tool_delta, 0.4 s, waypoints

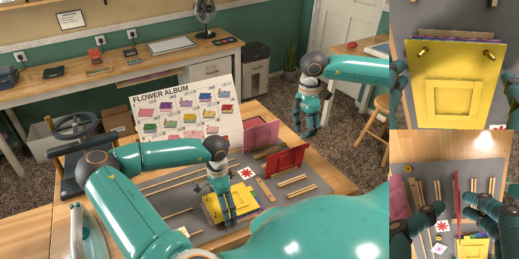R 297 573 733, -1 100 1, 34 1 -94, 22, tips 0 -20 145, 12 19 146, -12 19 147. L 13 713 571, 3 100 1, -34 0 94, 126, tips 0 73 146, 12 -71 147, -12 -71 147. Base. Camera 1638, -6 59 81, 100 10 0

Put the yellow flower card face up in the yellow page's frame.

R500500500500500500501t500500500i500500500m500501500 L500500489t500501499i500498500m500499500 B500500500
